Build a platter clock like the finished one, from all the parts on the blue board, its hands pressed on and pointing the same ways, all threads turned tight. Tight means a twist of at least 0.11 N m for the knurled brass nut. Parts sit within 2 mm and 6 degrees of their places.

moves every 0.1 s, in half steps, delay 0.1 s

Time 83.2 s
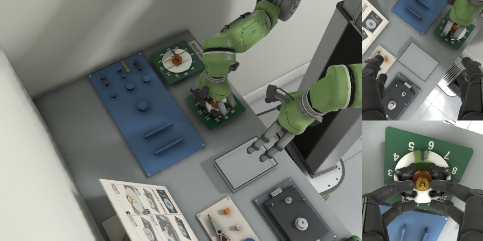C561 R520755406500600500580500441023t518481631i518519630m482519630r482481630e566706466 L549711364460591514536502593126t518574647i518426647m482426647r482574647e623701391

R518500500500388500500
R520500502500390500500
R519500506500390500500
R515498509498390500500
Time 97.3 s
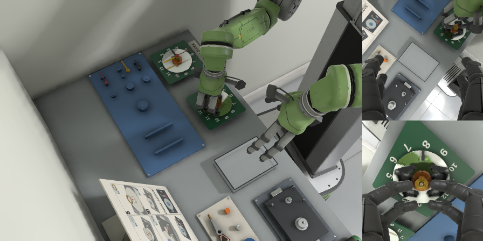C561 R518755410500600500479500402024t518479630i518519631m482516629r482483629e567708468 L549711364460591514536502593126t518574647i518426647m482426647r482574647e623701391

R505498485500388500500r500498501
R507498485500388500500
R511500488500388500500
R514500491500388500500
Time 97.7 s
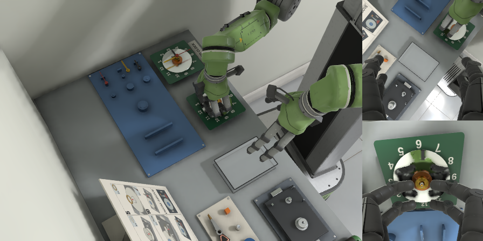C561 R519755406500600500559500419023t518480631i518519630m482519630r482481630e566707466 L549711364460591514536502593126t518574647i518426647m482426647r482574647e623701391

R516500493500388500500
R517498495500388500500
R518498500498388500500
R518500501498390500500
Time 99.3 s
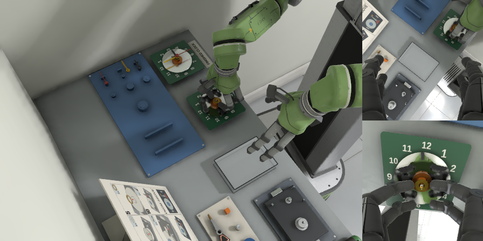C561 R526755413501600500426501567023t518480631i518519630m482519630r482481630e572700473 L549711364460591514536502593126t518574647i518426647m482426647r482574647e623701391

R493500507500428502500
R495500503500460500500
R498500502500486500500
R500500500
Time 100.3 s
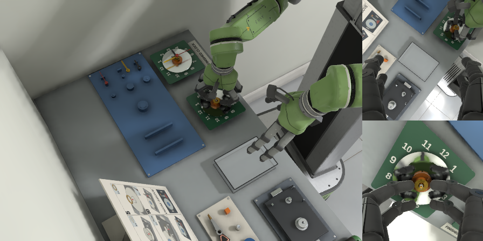C561 R524755414500600500404500529021t518481631i518518630m482518630r482482630e572698474 L549711365460591514536502593126t518574647i518426647m482426647r482574647e623701391

R502500502500510500500t500499499m500495500r500505500
R502500500500520500500t500498499i500501500m500496500r500505500
R504500499500534500500t500505496i500492496m500494496r500506496
R509500496500564500500t500511494i500485492m500488492r500512492
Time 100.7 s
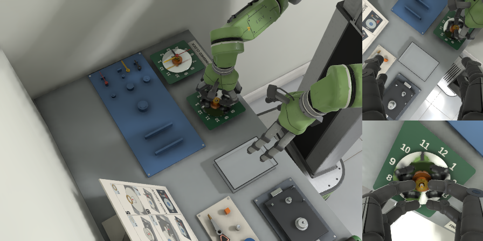C561 R525755413500600500407500538017t518482631i518516631m482512630r482488631e572698474 L549711364460591514536502593126t518574647i518426647m482426647r482574647e623701391

R512500492500594500500t500515492i500480488m500484488r500516488
R512500488500606500500t500513493m500488492r500512492
R509500485500610500500t500515492i500480488m500487493r500512493
R505500485500612500500
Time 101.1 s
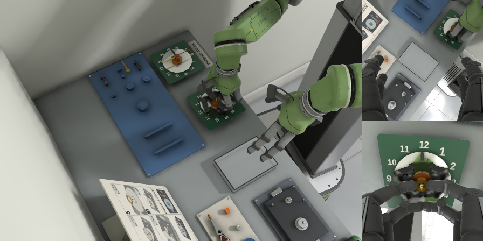C561 R527755412500600500446500584014t518484630i518514630m482506626r482494626e572700474 L549711365460591514536502593126t518574647i518426647m482426647r482574647e623701391

R503500484500610500500
R499502484500610500500i500479487r500513492
R495502485498610500500
R492502486498610500500
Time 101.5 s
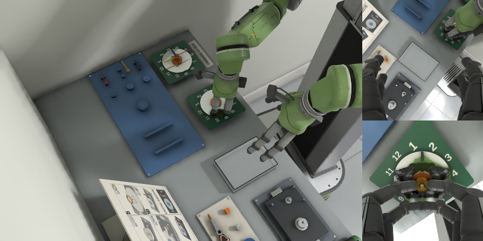C561 R527755408500600500526500597014t518485630i518515630m482506627r482493627e570703471 L549711364460591514536502593126t518574647i518426647m482426647r482574647e623701391

R490502488500610498500
R485502491500612498500
R485502493500610500500
R484502497500610500500
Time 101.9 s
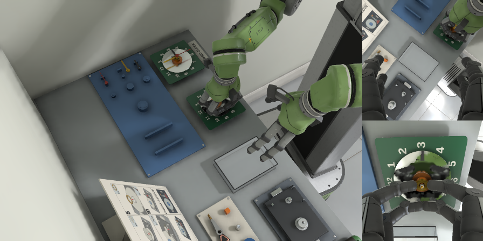C561 R525755405500600500589500546014t518485630i518515630m482506627r482493627e568704468 L549711364460591514536502593126t518574647i518426647m482426647r482574647e623701391

R484502501498610500500
R483502503500610500500
R484502507500610500500
R486502509500610500500
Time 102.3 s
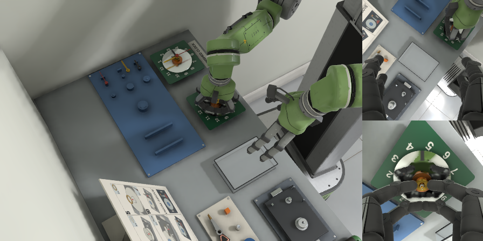C561 R522755405500600500594500466014t518485630i518515630m482506627r482493627e566706466 L549711364460591514536502593126t518574647i518426647m482426647r482574647e623701391

R488502512500606500500
R489502512500592502500
R492502511500572502500
R497502507500542500500
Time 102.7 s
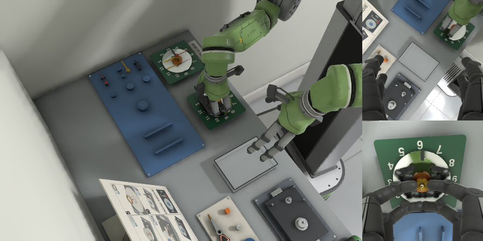C561 R519755407500600500545500411014t518485631i518515630m482506627r482493627e566707466 L549711365460591514536502593126t518574647i518426647m482426647r482574647e623701391

hold
hold
R497502507500538500500
R497502514500576500500
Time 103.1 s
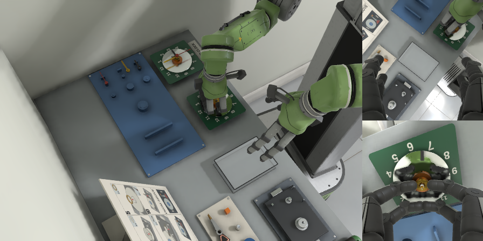C561 R519755408500600500527500404014t518485631i518515631m482506627r482493627e566707466 L549711364460591514536502593126t518574647i518426647m482426647r482574647e623701391

R499504514500582500500
R502504513500570500500
R500504508502544500500t500513493i500478486
hold
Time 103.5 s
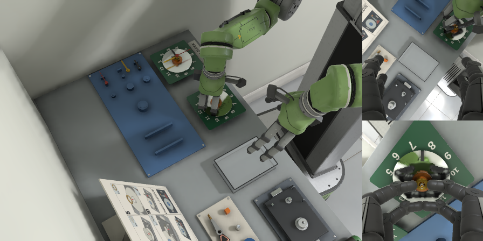C561 R519755410501600499474500403014t518485630i518515630m482506627r482493627e567708468 L549711365460591514536502593126t518574647i518426647m482426647r482574647e623701391

hold
R503504507500540502500
R506504511500576502500
R508504512500584500500
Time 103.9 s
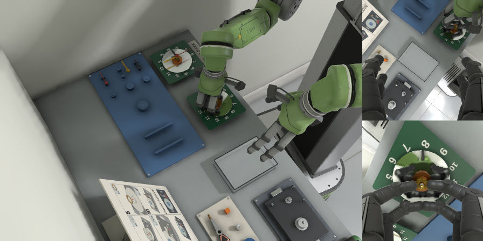C561 R519755411500600500457500410014t518484631i518514630m482506627r482493627e567708468 L549711365460591514536502593126t518574647i518426647m482426647r482574647e623701391

R511504508500572500500
R507504503500542500500
hold
R504504499502504500500
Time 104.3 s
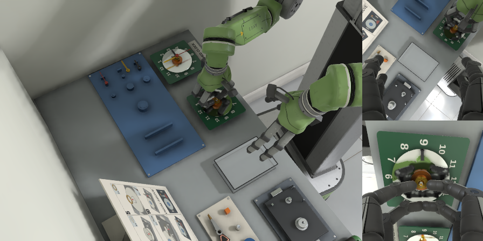C561 R520755413500600499420500440014t517484631i518514630m482506627r482493627e569709470 L549711365460591513536502593126t518574647i518426647m482426647r482574647e623701391

hold
hold
R503502496500500500500t501511494i499484490m500491494r500510494
Rt500504498i500494497m500496498r500504498
Rt500499500i500501500m500501500r500499500
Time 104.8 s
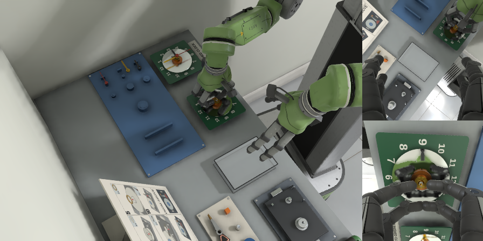C561 R520755413500600500419500441014t517484631i518514630m482506627r482493627e569709470 L549711365460591513536502593126t518574647i518426647m482426647r482574647e623701391

R503498496
R502476498t500498500i500502500m500502500r500498500
R500450500t500498500i500503500m500503500r500497500
R493434507499500504500t500495499i500505500m500509501r500492501
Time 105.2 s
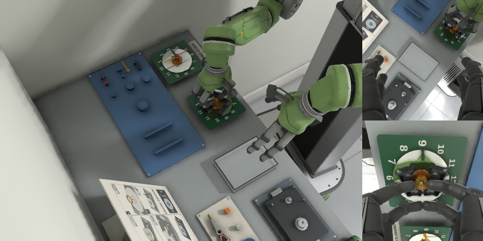C561 R520753413500600500419500441016t517483632i518515630m482507628r482492628e569709470 L549711364460591514536502593126t518574647i518426647m482426647r482574647e623701391

R479434516498500508500t501498499i500504500m500510502r500491502
R455458534495502517500t501500499r500492502
R431488550493504525500m500505502r500495502e516504521
R420502558492504529500
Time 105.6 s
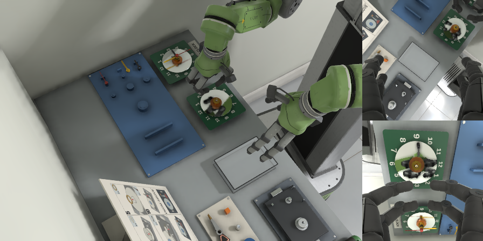C561 R514741416493600497419493442023t518479631i518519630m482516629r482484629e568707470 L549711364460591514536502593126t518574647i518426647m482426647r482574647e623701391

R414504557490504531500
R414506557490504531500
R414506557492504531500
R416506557492504531500
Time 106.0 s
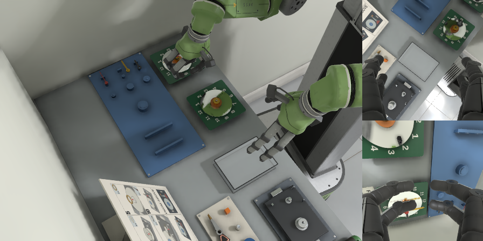C561 R495742428472596491421472446023t518480630i518519630m482518630r482482630e572709474 L549711365460591514536502593126t518574647i518426647m482426647r482574647e623701391

R422504554490504531500
R439502541491502525500
R458502528495502517500
R476502518498502512500
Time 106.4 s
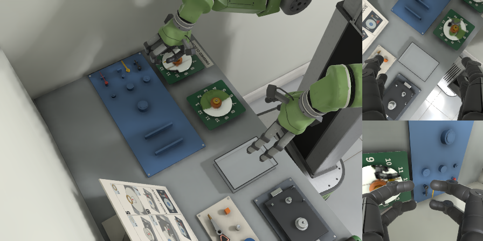C561 R478742439454588486427454450023t518480630i518519630m482518630r482482630e576710475 L549711365460591514536502593126t518574647i518426647m482426647r482574647e623701391

R490500508
R497500504
hold
hold
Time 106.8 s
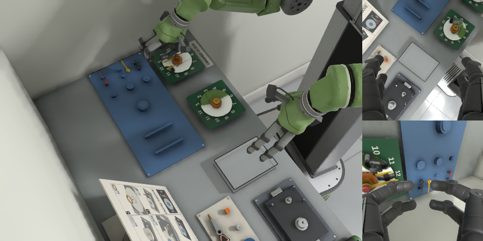C561 R475743442450585485429450451023t518480630i518519630m482518630r482481630e576710476 L549711365460591514536502593126t518574647i518426647m482426647r482574647e623701391

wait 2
R494506497502500492500
R487516495506500481500
R477524493510500469500
R471532490512500460500
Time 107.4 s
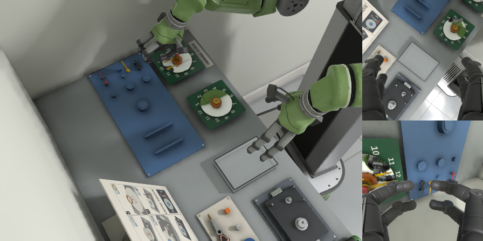C561 R474745441455589487426455450023t518480630i518519630m482518630r482481630e571710474 L549711365460591513536502593126t518574647i518426647m482426647r482574647e623701391

R469534490513500454500
R469534490513500454500
R475532491512500461500
R483530493508500471500
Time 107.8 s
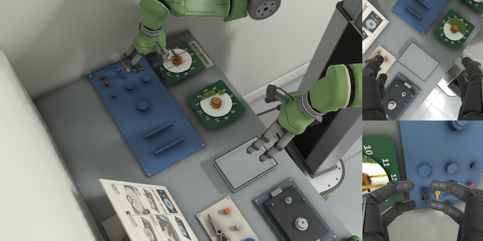C561 R468753439486599496416486447023t518480630i518519630m482518630r482481630e548706466 L548711364460591513536502593126t518574647i518426647m482426647r482574647e623701391

R493528497503500484500
R500524500501500494500
R504514501
R502504500
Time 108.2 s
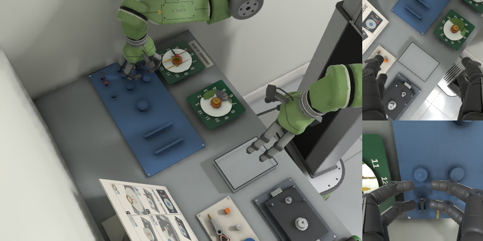C561 R465759438501600500415500447023t518480630i518519630m482518630r482481630e538702463 L548711365460591514536502593126t518574647i518426647m482426647r482574647e623701392

hold
hold
Rt500504500i500498500m500498500r500502500
R502500500t500506500i500495500m500495500r500505500
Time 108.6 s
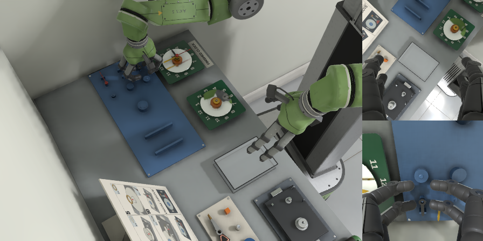C561 R466760438500600500415500447023t518480630i518519630m482518630r482481630e538702463 L549711365460591514536502593126t518574647i518426647m482426647r482574647e623701391

Rt500506500
Rt500504500i500495500m500495500r500505500
Rt500503500i500495500m500495500r500505500
Ri500495500m500495500r500505500
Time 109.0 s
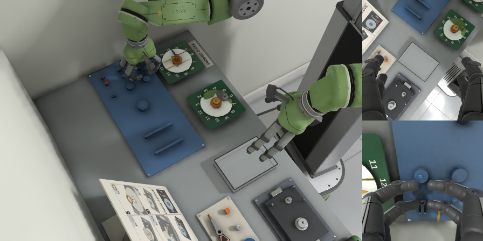C561 R466760438500600500415500447012t518487630i518515630m482514630r482486630e538702463 L549711365460591514536502593126t518574647i518426647m482426647r482574647e623701391

Rt500503500i500495500m500495500r500502500
Rt500503500i500495500m500501500r500499500
Rt500504500i500495500m500500499r500500499
Rt500504500i500495500
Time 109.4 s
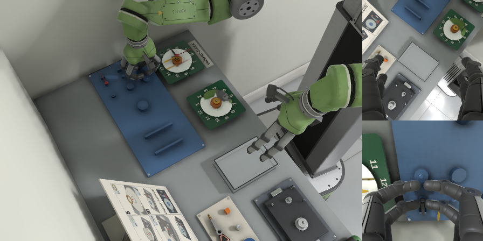C561 R466760438500600500415500447003t518490631i518509630m482511631r482487631e538702463 L549711365460591514536502593126t518574647i518426647m482426647r482574647e623701391

Rt500504500
Rt500502500i500499500
Rt500501499i500497498m500497499r500503499
hold
R502492500i500496498m500496499r500504499
R502486500
